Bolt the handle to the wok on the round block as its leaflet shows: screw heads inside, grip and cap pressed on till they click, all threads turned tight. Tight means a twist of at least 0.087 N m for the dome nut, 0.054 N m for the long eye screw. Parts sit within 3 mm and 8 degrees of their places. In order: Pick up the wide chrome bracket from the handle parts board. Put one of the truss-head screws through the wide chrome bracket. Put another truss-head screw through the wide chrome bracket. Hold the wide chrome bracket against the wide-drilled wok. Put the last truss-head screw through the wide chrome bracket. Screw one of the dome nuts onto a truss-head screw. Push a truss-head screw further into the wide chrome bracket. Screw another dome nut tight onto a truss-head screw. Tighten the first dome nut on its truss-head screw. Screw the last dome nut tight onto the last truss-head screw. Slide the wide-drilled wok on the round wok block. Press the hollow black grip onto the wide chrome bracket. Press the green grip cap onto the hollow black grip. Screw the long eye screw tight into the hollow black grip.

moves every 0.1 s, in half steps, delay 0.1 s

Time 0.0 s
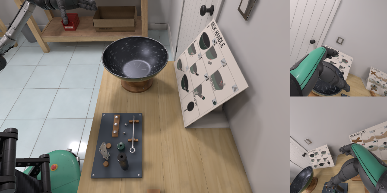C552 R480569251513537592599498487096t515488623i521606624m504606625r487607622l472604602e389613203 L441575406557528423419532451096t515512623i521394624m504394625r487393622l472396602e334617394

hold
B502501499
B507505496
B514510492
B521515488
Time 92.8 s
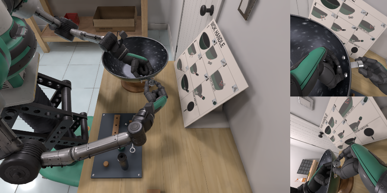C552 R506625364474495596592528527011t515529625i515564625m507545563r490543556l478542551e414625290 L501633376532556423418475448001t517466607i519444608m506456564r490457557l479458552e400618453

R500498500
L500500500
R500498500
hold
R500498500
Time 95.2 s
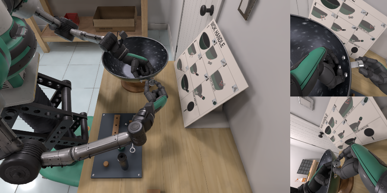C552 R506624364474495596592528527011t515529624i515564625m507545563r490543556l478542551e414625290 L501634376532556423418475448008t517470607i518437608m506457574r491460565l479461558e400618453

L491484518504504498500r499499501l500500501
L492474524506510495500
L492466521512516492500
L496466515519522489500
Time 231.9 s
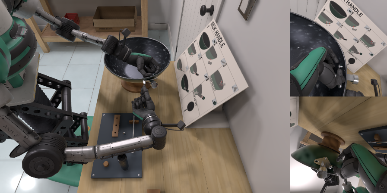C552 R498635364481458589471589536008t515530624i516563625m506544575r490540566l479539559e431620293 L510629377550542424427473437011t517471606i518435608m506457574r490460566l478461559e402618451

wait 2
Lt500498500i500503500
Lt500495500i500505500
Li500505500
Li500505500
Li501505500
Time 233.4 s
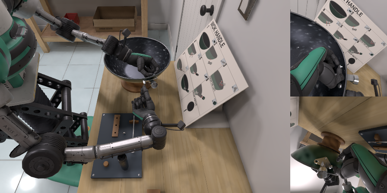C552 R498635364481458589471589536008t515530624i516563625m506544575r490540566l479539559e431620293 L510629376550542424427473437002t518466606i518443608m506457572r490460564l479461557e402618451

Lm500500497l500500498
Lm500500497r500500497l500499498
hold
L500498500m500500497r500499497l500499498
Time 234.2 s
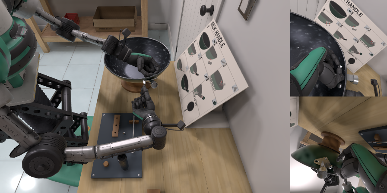C552 R498635364481458589471589536008t515530624i516563625m506544575r490540566l479539559e431620293 L510629376550542424427473437002t518466607i519443608m507456565r490459558l478459553e402618450

L499496498
hold
hold
hold
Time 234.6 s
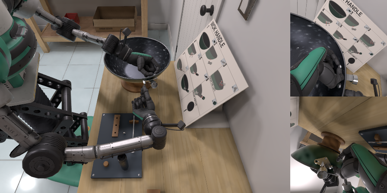C552 R498635364481458589471589536008t515530624i516563625m506544575r490540566l479539559e431620293 L510628376549543424427473438002t518466607i519443608m506456564r490458557l478459553e403617451

L499498498
L501498497
hold
L501500497
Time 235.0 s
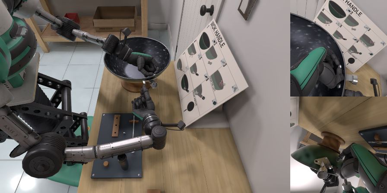C552 R498635364481458589471589536008t515530624i516563625m506544575r490540566l479539559e431620293 L510628376549543424427473438002t517466607i519443608m506455564r490458557l478459553e403617451

L501500497
L503500496
L503500496
L501502497
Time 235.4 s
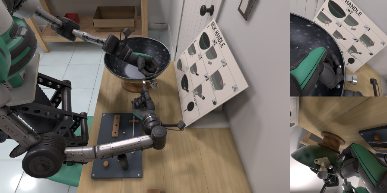C552 R497635364481458589471589536008t515530624i516563625m506544575r490540566l479539559e431620293 L510628376549543424427473438002t517466606i519443608m506455564r490458557l478459553e403617450

L498500501
hold
hold
hold
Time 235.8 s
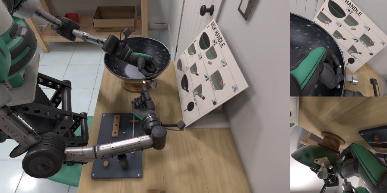C552 R498635364481458589471589536008t515530624i516563625m506544575r490540566l479539559e431620293 L510629376549543424426473438002t517466606i519443608m506455564r490458557l478459553e403617450

hold
hold
hold
L501500497
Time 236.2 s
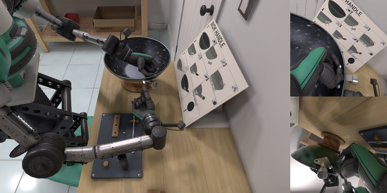C552 R498635364481458589471589536008t515530624i516563625m506544575r490540566l479539559e431620293 L510629376549543424427473438002t517466606i519443608m506455564r490458557l478459553e403617450

hold
L501500497
L500500500
hold
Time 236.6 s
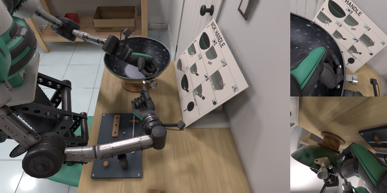C552 R497635364481458589471589536008t515530624i516563625m506544575r490540566l479539559e431620293 L510629376549543424427473438002t517466606i519443608m506455564r490458557l478459553e403617450

hold
hold
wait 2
R505500497 L498498501
R511502495
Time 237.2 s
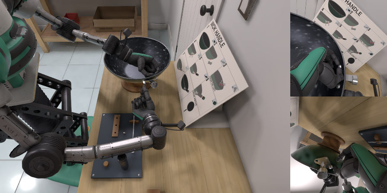C552 R498635364481458589471589536008t515530624i516563625m506544575r490540566l479539559e431620293 L510629376549543424427473438002t517466606i519443608m506455564r490458557l478459553e403617450

R516504492 L498498501
R520506490 L497498504
R523506491
R523502493 L497498504
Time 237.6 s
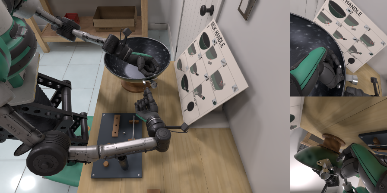C552 R502636362481457589471588536008t515530624i516563625m506544575r490540566l479539559e435618294 L510628376549543424427473438002t517466607i519443608m506455564r490458557l478459553e403617451

R521500499
R520498504 Li500504499
R516498506
R511498504
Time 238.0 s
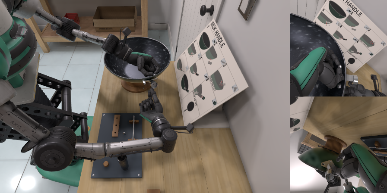C552 R506636362481457589471588536008t515530624i516563625m506544575r490540566l479539559e439617296 L510628377549543424427473438002t517466606i519443609m506455564r490458557l478459553e403617451

hold
hold
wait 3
L499498498
R500500500
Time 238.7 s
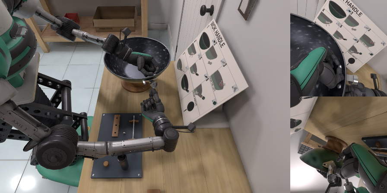C552 R507636362481458589471589536008t515530624i516563625m506544575r490540566l479539559e440616297 L510628377549543424427473438002t517466606i518443609m507456564r490458557l478459553e403617451

hold
hold
hold
R500496500
R501494502
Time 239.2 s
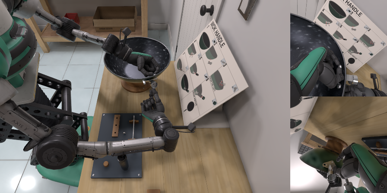C552 R507636362481458589471589536008t515530624i516563625m506544575r490540566l479539559e440616297 L510628376549543424427473438002t517466606i518443609m507456564r490458557l478459553e403617451

R501492502
R499492503
R499492503t501500501
R501494502
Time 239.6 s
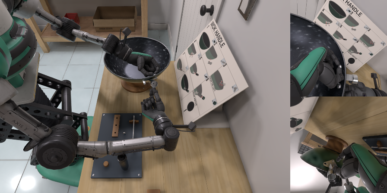C552 R507635363481458589471589536008t515531624i516563625m506544575r490540566l479539559e440616297 L510628376549543424427473438002t517466606i518443609m507456564r490458557l478459553e403617451

R501494502t500499501
R501496502
hold
hold
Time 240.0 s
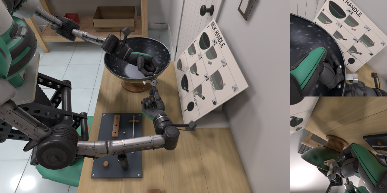C552 R507634363481458589471589536007t515531624i516563625m506544575r490540566l479539559e440616297 L510628376549543424427473438002t517466606i518443609m507456564r490458557l478459553e403617451

Rt500498500
hold
hold
Rt500497500
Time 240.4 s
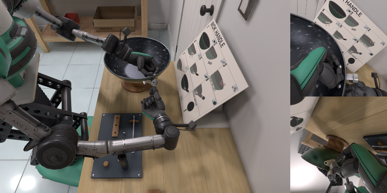C552 R507634363481458589471589536007t515531624i516563625m506544575r490540566l479539559e440616297 L510628376549543424427473438002t517466606i518443609m507456564r490458557l478459553e403617451

R501500502
R501506506502498499500t500497501
R503512512505496497500
R505516520510494497500
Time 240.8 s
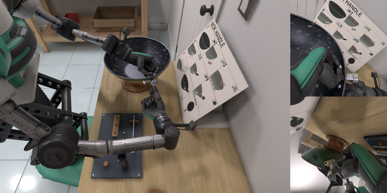C552 R507634363481457588471588537009t515530624i516563625m506544575r490540566l479539559e441616298 L510628376549543424427473438002t517466606i518443609m507456564r490458557l478459553e403617451

R507518528512492497500t501500500
R506516535513490496500t501501500
R501510535512492497500t500502499
R497502530508494498500
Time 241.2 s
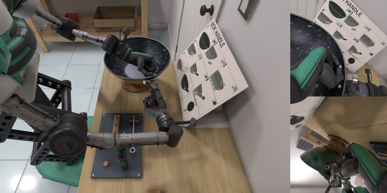C552 R508638369474449582471585543010t515529625i516563625m506544575r490540566l479539559e449612308 L510628376549543424427473438002t517466606i518443609m507456564r490458557l478459553e403617451

R497498521504496498500 Li501505497
R495494513502498499500
R496496506
hold
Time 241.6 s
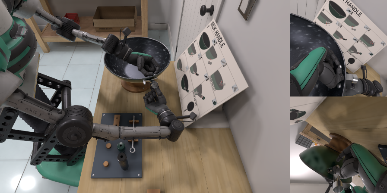C552 R508637373472447580471584545008t515530624i516563625m506544575r490540566l479539559e450612311 L510628376549543424427473438002t517466606i518443609m507456564r490458557l478459553e403617451

R500498500
hold
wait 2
R498498501
R499498503
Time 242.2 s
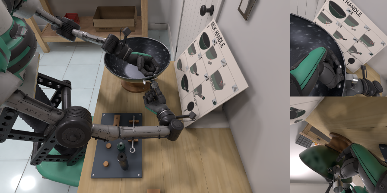C552 R508637374472447580470584545008t515530624i516563625m506544575r490540566l479539559e449612310 L510628376549543424427473438002t517466606i518443609m507456564r490458557l478459553e403617451

R499498503
R497496504
R497496504
R500500500
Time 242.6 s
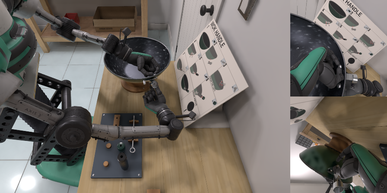C552 R507637374472447580470584545008t515531624i516563625m506544575r490540566l479539559e449613310 L510628376549543424427473438002t517466606i518443609m507456564r490458557l478459553e403617451

hold
Rt500499501
hold
hold
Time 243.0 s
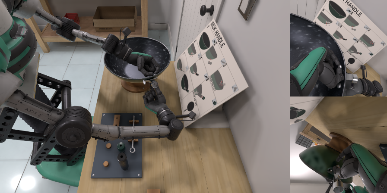C552 R508637374472447580470584545008t515530624i516563625m506544575r490540566l479539559e449612311 L510628376549543424427473438002t517466606i518443609m507456564r490458557l478459553e403617451

hold
R500496500
hold
R500496500
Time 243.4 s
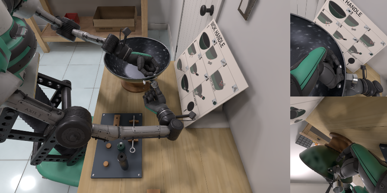C552 R508637374472447580470584545008t515531625i516563625m506544575r490540566l479539559e449612310 L510628376549543424427473438002t517466606i518443609m507456564r490458557l478459553e403617451

R498496501
R498494501
Rt499498500
hold
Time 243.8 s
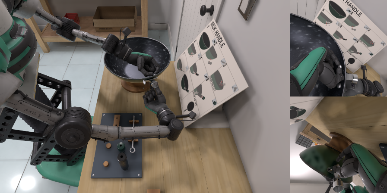C552 R508636374472447580470584545006t516532624i516563625m506544575r490540566l479539559e449613310 L510628376549543424427473438002t517466606i518443609m507456564r490458557l478459553e403617451

hold
R498496501
Rt499496500 L498500501
hold
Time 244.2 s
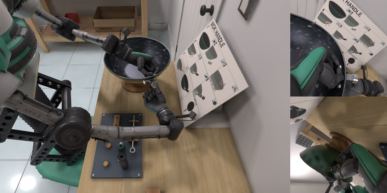C552 R508636374472447580470584545007t515532624i516563625m506544575r490540566l479539559e448613310 L510628376549543424427473438002t517466606i518443609m507456564r490458557l478459553e403617451

hold
R500498500t499498501 L499500503
hold
hold
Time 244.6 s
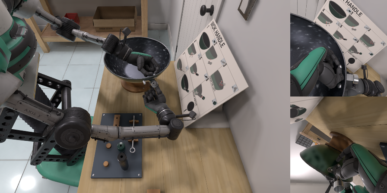C552 R508636374472447580470584545010t514528625i516563625m506544575r490540566l479539559e448613310 L509628377549543424427473438002t517466606i518443609m507456564r490458557l478459553e403617451

Rt500501500
hold
Rt500501500
L500500500
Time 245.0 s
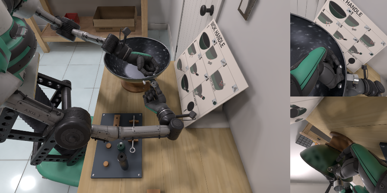C552 R508636374472447580470584545010t515528625i516563625m506544575r490540566l479539559e448613310 L509628377549543424427473438002t517466606i518443609m507456564r490458557l478459553e403617451

Rt500502500
L501502497
hold
L501502497
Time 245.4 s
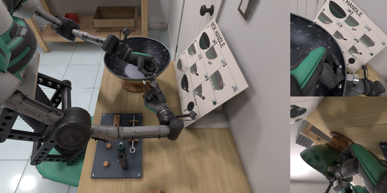C552 R508636374472447580470584545009t515530625i516563625m506544575r490540566l479539559e448613310 L510629377549543424427473438002t517466606i518443609m507456564r490458557l478459553e403617451

Rt500501499 L503500496
L503500496
Rt500501499 L501500497
L501500497
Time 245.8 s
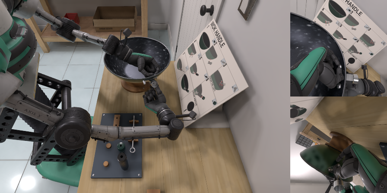C552 R508636374472447580470584545008t515531624i516563625m506544575r490540566l479539559e448613310 L510629376549543424427473438002t517466606i518443609m507456564r490458557l478459553e403617450

L501500497
L501500497
L501502497
L503502496
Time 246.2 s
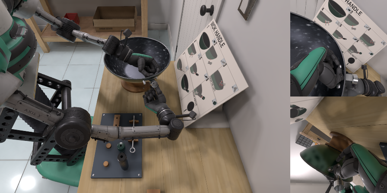C552 R508636374472447580470584545008t515531624i516563625m506544575r490540566l479539559e448613310 L510629376549543424427473438002t517466606i518443609m507456564r490458557l478459553e403618450

L500500500
Rt500500501
hold
hold
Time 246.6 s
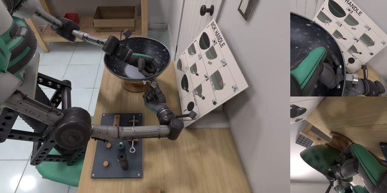C552 R508636374472447580470584545008t515531624i516563625m506544575r490540566l479539559e448613310 L510629376549543424427473438002t517466607i518443608m507456564r490458557l478459553e403618450

Rt500499500
Rt500499500
Lt500498499i501504498
Rt500499500 Lt500499499i500501499
Lt500501500i500499500
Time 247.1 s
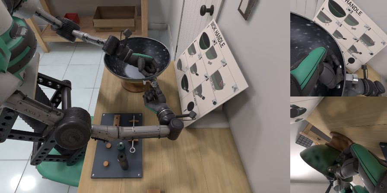C552 R508636374472447580470584545008t515531624i516563625m506544575r490540566l479539559e448613310 L510629376549543424427473438002t517466607i518443608m507456564r490458557l478459553e403618450

Lt500502500i500498500
Lt500503500i500498500
Lt500503500i499497500
Lt500504500i499493500m500500502r500500501l500500501
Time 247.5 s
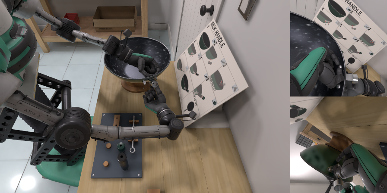C552 R508636374472447580470584545008t515530624i516563625m506544575r490540566l479539559e448613310 L510629376549543424427473438004t517468607i519442608m507456564r490458557l478459553e403618450

Lt500502500i499492500m500501505r500502503l500501504
Li499493500m500500506r500501506
L499498498t500499500i499495500m500500506r500501505l500500503
Lm500500505r500500504l500500502
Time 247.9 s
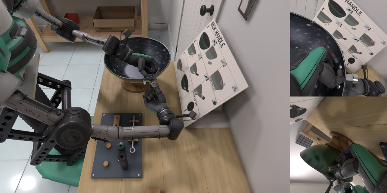C552 R508636374472447580470584545008t515530624i516563625m506544575r490540566l479539559e448613310 L510629376549543424427473438011t517471606i517435607m506456570r490460562l478460556e403618450

Lt500498499i500501500r500500503l501501503
L500500500i500503499m500500499r500499500l501501500
Lm500500497r500499498
Li500502500r500500497l500500498
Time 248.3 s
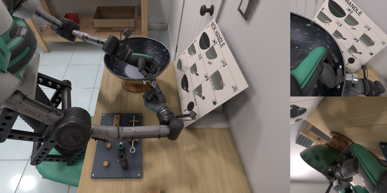C552 R508636374472447580470584545008t515530624i516563625m506544575r490540566l479539559e448613310 L510629376549543424427473438008t517469606i518435607m507456571r490459564l479461558e403618450

Lt500501501i500500501m500500503r500501502l500500502
L495496504t501500500i500501500m500500503r500501502l500500502
L492492511t500501501i500500501m500500503
L489488519502502499500r500500501l500500501
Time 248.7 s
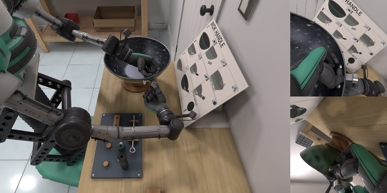C552 R508636374472447580470584545008t515530624i516563625m506544575r490540566l479539559e448613310 L510629376549543424427473438008t518469606i518436607m507456573r490460565l479461559e403618451

L486482522505506497500
L487474519514514493500t500501500
L489468514522522490500
L492466511526528490500
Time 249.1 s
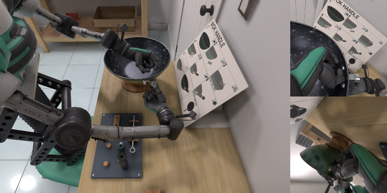C552 R508636374472447580470584545008t515530624i516563625m506544575r490540566l479539559e448613310 L507625380545547424422480441009t517470606i518436608m507456574r490460566l478461560e402616455

L492468511528528489500
L491468509528528489500
L491468509525528488500e515456540
L492470506525528488500e516454537
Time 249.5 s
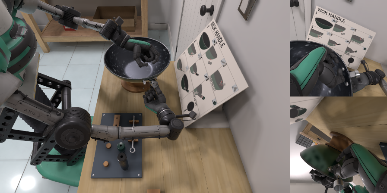C552 R508636374472447580470584545008t515530624i516563625m506544575r490540566l479539559e448613310 L505619382535558426411497455009t517470606i518436608m507456574r490460566l478461560e404608463

L495476504525528488500e515456531
L498480501525528488500e514458524
L499484498523528489500
L500488496523528487500
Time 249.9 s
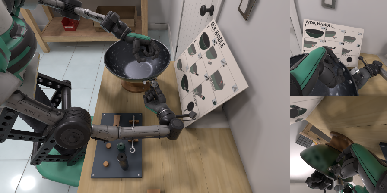C552 R508636374472447580470584545008t515530624i516563625m506544575r490540566l479539559e449612310 L504614383525569432403513478009t517470606i518436608m507456574r490460566l478461560e408597471

L502492495523530487500
L504494494523530487500
L504494494523530487500
L503494492523530487500
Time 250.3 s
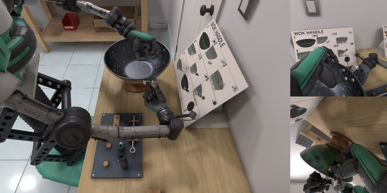C552 R508636374472447580470584545009t515530624i516563625m506544575r490540566l479539559e449612310 L504614382519577439403523498009t517470606i518436608m507456574r490460566l478461560e411592472

L503494492523530487500
L503494492521530488500
L503494492521530488500
L502494490523530487500
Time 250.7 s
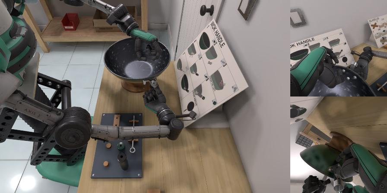C552 R508636374472447580470584545009t515530624i516563625m506544575r490540566l479539559e449612310 L505613381515584448408530523009t517470606i518436608m507456574r490460566l478461560e415584473

L503496492523530487500
Rt500501500 L503496492523530487500
L500494491523530487500e518470491
L500494491523530487500e517474490
